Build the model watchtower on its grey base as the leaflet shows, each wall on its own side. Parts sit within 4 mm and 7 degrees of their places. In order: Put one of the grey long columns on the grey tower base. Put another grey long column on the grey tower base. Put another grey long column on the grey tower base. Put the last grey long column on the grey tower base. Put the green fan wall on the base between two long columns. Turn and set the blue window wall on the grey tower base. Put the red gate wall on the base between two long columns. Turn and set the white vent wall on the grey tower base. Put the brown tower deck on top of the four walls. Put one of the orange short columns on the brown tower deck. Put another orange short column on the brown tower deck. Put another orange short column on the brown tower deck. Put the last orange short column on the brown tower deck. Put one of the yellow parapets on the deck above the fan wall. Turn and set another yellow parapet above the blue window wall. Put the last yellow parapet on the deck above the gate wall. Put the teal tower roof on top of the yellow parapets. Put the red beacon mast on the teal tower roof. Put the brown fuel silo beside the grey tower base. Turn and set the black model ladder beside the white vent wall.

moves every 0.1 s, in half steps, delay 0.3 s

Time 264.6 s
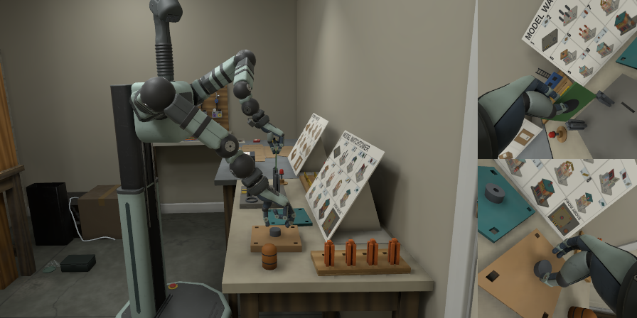C513 R525608494499600500600501494044t513511605i520567606m505567605r492533556e448512488 L536575598500600500400500504000t513467605i514454605m506463560r492466553e508485648

hold
L496502504500496497500
L497506506499494496500
L498506507500492497500
L498506507500492497500
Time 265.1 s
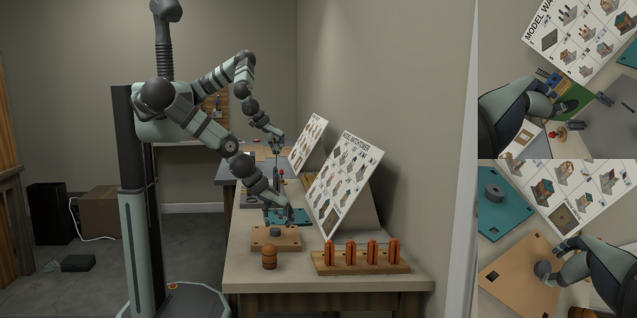C513 R525608494499600500600501494044t513511605i520567606m505567605r492533556e448512488 L536575598500600500400500504000t513467605i514454605m506463560r492466553e509485648

hold
hold
L497498503
hold
hold
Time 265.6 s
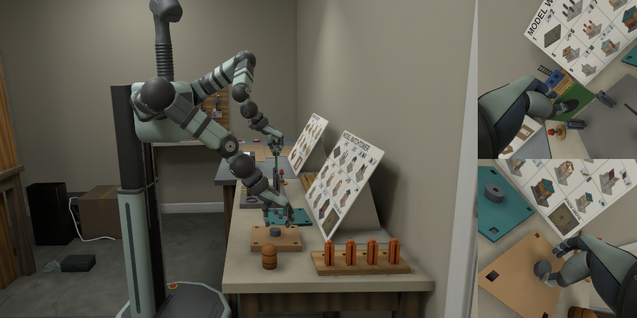C513 R525608494499600500600501494044t513511605i520567606m505567605r492533556e448512488 L536577599503600500400503498000t513467605i514454605m506463560r492466553e508486646

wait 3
L497504503
L497510503
L499512504
L500510503
L499512501
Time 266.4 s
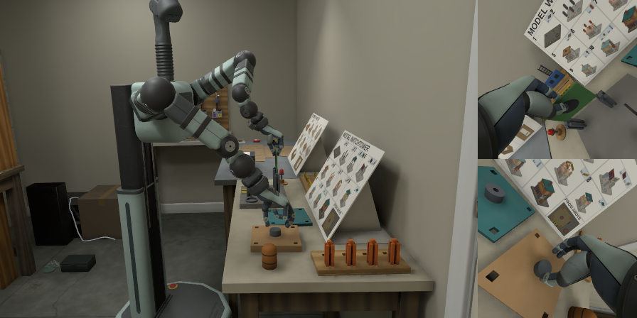C513 R525608494499600500600501494044t513511605i520567606m505567605r492533556e448512488 L536578599503600500400503498000t513467605i514454605m506463560r492466553e509487645

L497512503
hold
L497502503
hold
hold
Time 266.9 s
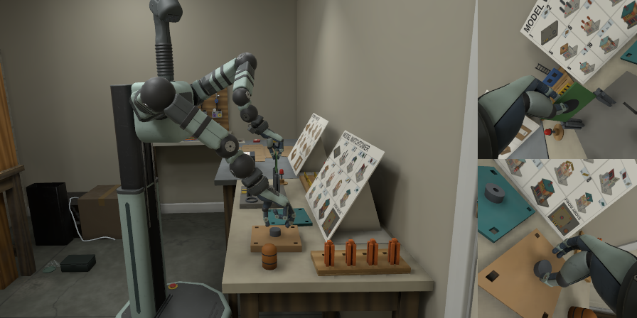C513 R525608494499600500600501494044t513511605i520567606m505567605r492533556e448512488 L536581599503600500400503498000t513467605i514454605m506463560r492466553e510489644

L499518501
L499540501
L497560503
L497568503
L497560503
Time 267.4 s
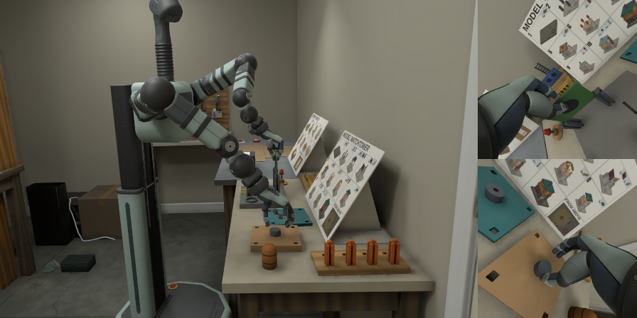C513 R525608494499600500600501494044t513511605i520567606m505567605r492533556e448512488 L536583599503600500400503498000t513467605i514454605m506463560r492466553e510490644

L500544503
L497526503
L497510503
hold
hold
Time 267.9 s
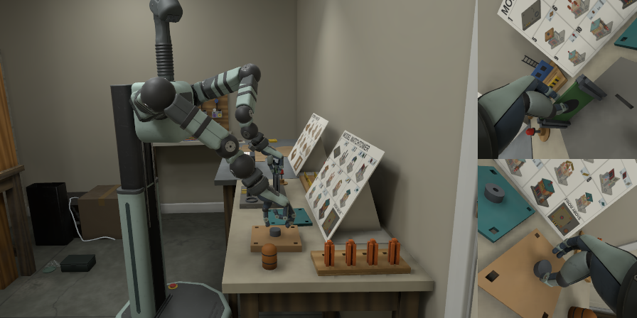C513 R525608494499600500600501494044t513511605i520567606m505567605r492533556e448512488 L536600599503600500400503498000t513467605i514454605m506463560r492466553e513502638

Lt501498500i500501500
Lt500499500i500501500
L499498501t500501500i500499500
hold
L499496501t500501500i500499500
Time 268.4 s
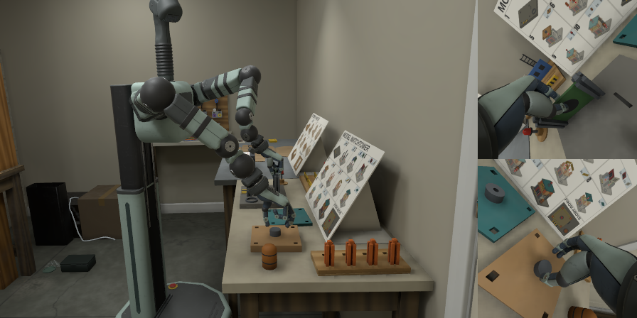C513 R525608494499600500600501494044t513511605i520567606m505567605r492533556e448512488 L536600599503600500400503498000t513467605i513453606m506463560r492466553e513502638

L499492504t500502500i500499500
L499474504t500505500i499495500e500488511
L500452503t500506500m500500501r500500501
L503428503m500500502r500500502
L513416504i500498500
L548440512
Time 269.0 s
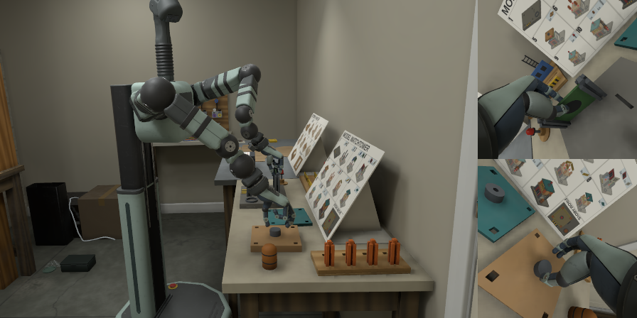C513 R525608494499600500600501494044t513511605i520567606m505567605r492533556e448512488 L536596600503600500400503498002t512471605i513450605m506463560r492466553e513500639

L583476520m500500501
L603504523500502503500
L607518524e521536533
L604522524500502500500e521544522
L601522524500502500500
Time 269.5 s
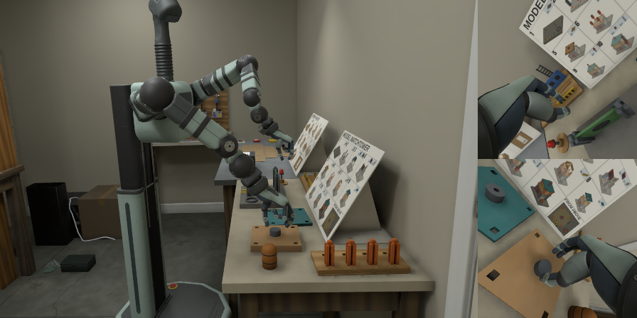C513 R525608494499600500600501494044t513511605i520567606m505567605r492533556e448512488 L552583603502600500400502499007t512475605i513447605m506463562r492466555e512492650

L600520523
L602522521499502501500
L599522521499504501500
L587522521
L562522515
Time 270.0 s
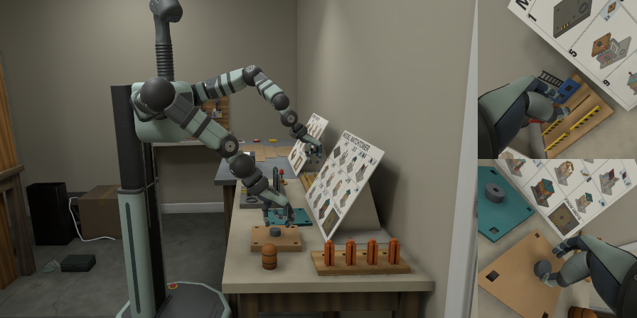C513 R525608494500600500600500494044t513511605i520567606m505567605r492533556e448512488 L581590608500600500400500500007t512475605i513447605m506463562r492466555e517504652

L537520509
L514510506
L501502504
hold
hold
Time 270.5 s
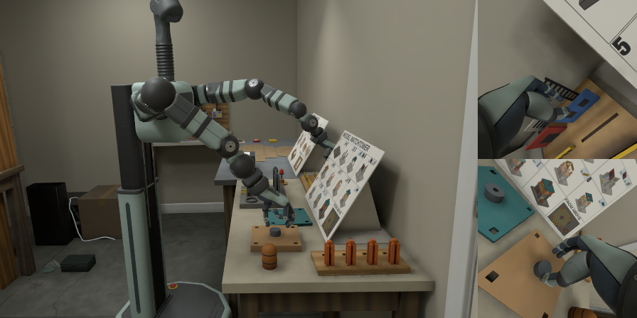C513 R525608494499600500600501494044t513511605i520567606m505567605r492533556e448512488 L597595611500600500400500502007t512475605i513447605m506463562r492466555e518516646

L497516503500502500500
L496534501500504497500
L496538501
L496532504
L497518503
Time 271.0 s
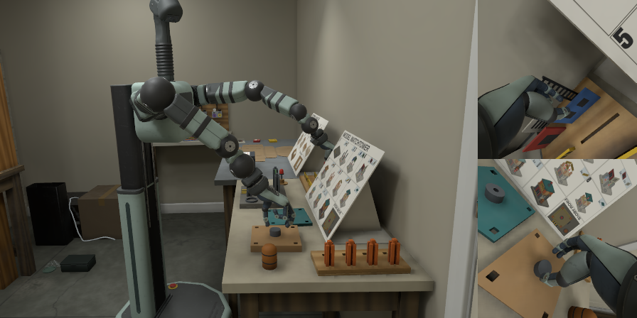C513 R525608494499600500600501494044t513511605i520567606m505567605r492533556e448512488 L597598612500600500400500503007t512475605i513447605m506463562r492466555e518517646

hold
hold
Lt500497500i500502500
Lt500494500i500505500
Lt500494500
Lt500494500i501506500
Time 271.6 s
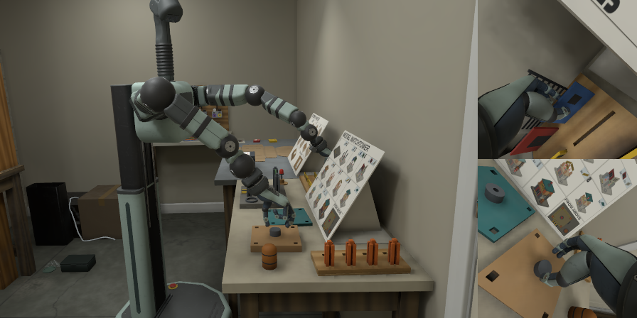C513 R525608494499600500600501494044t513511605i520567606m505567605r492533556e448512488 L597604612501600500400501504007t512474605i513447605m506463562r492466555e518522645

Lt500494500i501506500
Lt500495500i501506500
Lt500496498i500504498
Li500504498m500501498r500500499
L497496503t501496498i501502499r500500498
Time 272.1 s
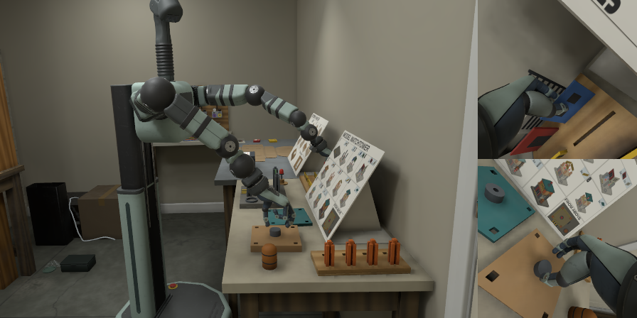C513 R525608494499600500600501494044t513511605i520567606m505567605r492533556e448512488 L597603612501600500400501504000t512467606i514453606m506463562r492466555e518522645

L497478503i500500499m500500498
L497456503
L496432504500502500500
L491418503500504500500
L473422504500514500500
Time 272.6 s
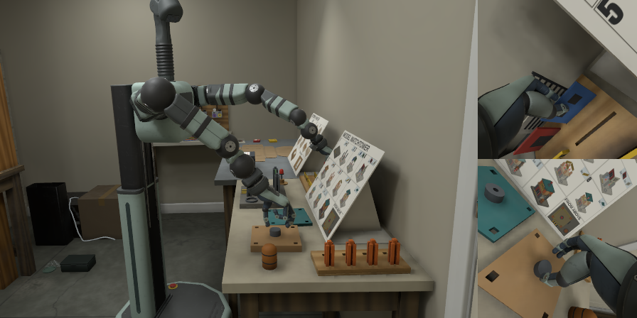C513 R525608494499600500600501494044t513511605i520567606m505567605r492533556e448512488 L597601612501600500400501503000t513469605i514456606m506463560r492466553e518521645

L455438505500526500500
L443460505499534501500e493450562
L438478505500536503500e492466561
L438486505500536500500
L436488503500536500500
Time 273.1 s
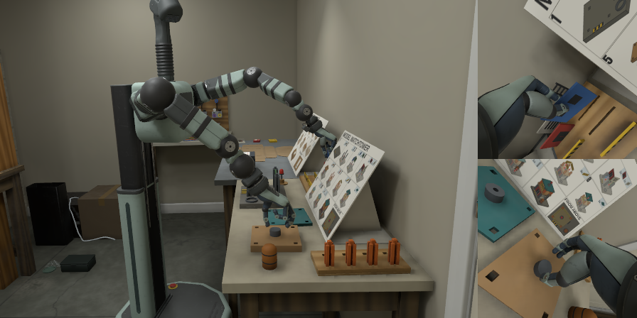C513 R525608494499600500600501494044t513511605i520567606m505567605r492533556e448512488 L588582612501600500402501521000t513469605i514456606m506463560r492466553e516500658

L436488503500536500500
L438486505499536501500
L439486506499536501500
L439488506500536500500
L438488505501536501500
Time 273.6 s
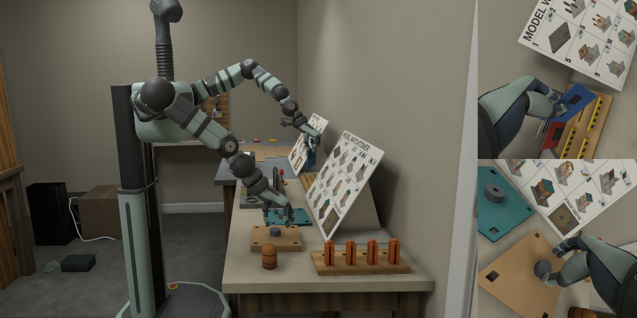C513 R525608494499600500600501494044t513511605i520567606m505567605r492533556e448513488 L571579612501600500415501553000t513469605i514456606m506463560r492466553e512492672

L438488505501536501500
L438486505499536501500
L438486505499536501500
L438488505500536500500
L438488505500536500500e487496527
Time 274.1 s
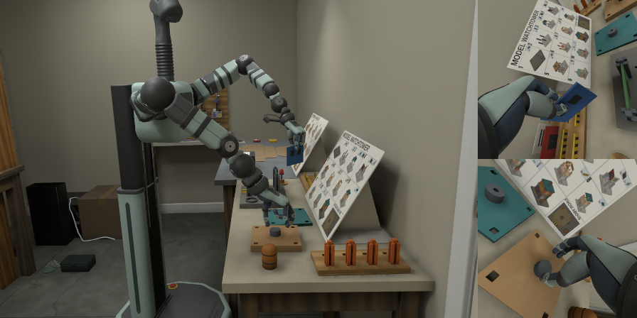C513 R525608494499600500600501494044t513511605i520567606m505567605r492533556e448513488 L556576613501600500435500576000t513469605i514456606m506463560r492466553e509488680

L438486505501536501500e488498525
L439486503501536501500e488494520
L439488503499536501500e487492515
L438490505499536501500e487492513
L441496505500534500500e493496510
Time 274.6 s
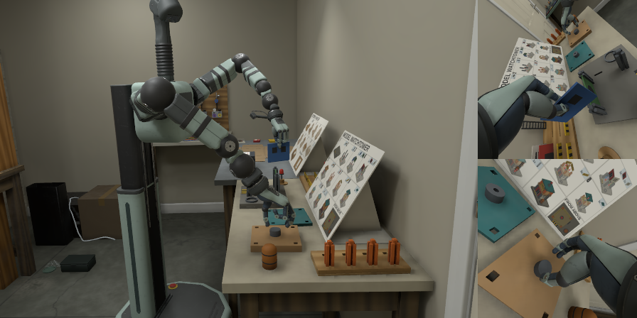C513 R525608494499600500600501494044t513511605i520567606m505567605r492533556e448513488 L539572613501600500465500594000t513469605i514456606m506463560r492466553e504486689

L448506503500530500500e499502504
L466520502501520501500e509510497
L486528503501510501500e514516495
L494520503e510510493
hold
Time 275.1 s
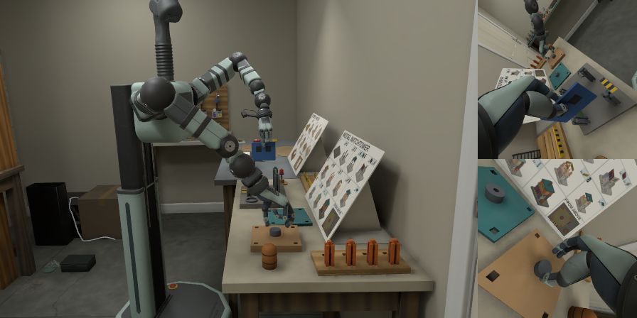C513 R525608494499600500600501494044t513511605i520567606m505567605r492533556e448513488 L524572614501600500495500600000t513469605i514456606m506463560r492466553e501484692

hold
hold
hold
hold
hold
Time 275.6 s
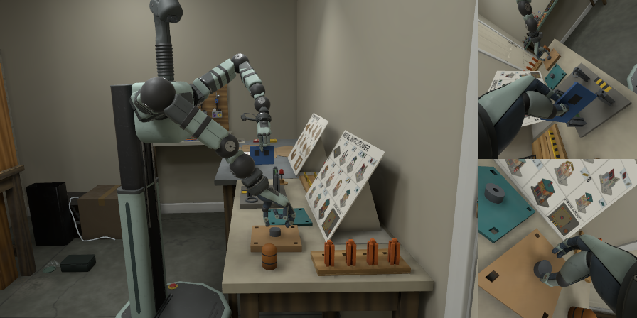C513 R525608494499600500600501494044t513511605i520567606m505567605r492533556e448513488 L523576614500600500498500600000t513469605i514456606m506463560r492466553e503486691

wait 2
L497504497494500500500
L499510496490500498500
L499508499
L499502501497500500500
hold
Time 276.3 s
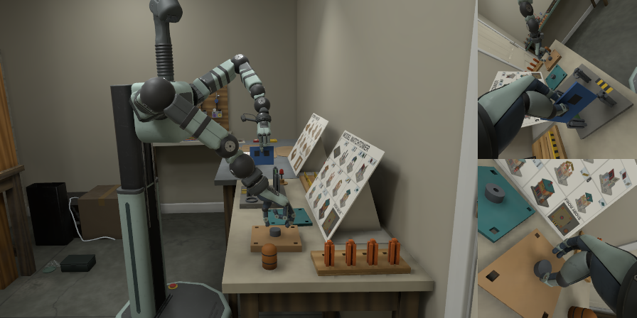C513 R525608494499600500600501494044t513511605i520567606m505567605r492533556e448513488 L523576613500600497497503600000t513469605i514455606m506463560r492466553e503487692

hold
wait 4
L499504501
L497508500
L496512501
L497512503
